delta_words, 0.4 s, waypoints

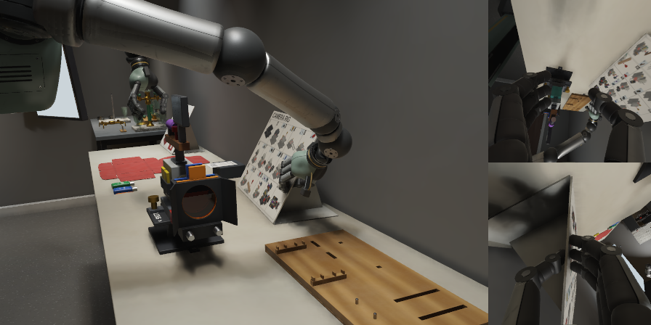R 111 315 1171, -38 59 72, -91 -39 -16, 0, tips 0 -10 143, 23 8 146, 0 7 146, -23 6 145. L -303 126 1431, 24 88 -41, 86 0 52, 56, tips 0 38 145, 23 -36 147, 0 -36 146, -23 -36 146. Base. Camera 406, -1 21 98, 100 5 0

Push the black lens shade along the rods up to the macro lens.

R left 3 near 2 ccw 1 tipleft 1t500510495i500490496m500493497r500496498 L right 0 open 1t500501500m500499500r500500500 B500500500
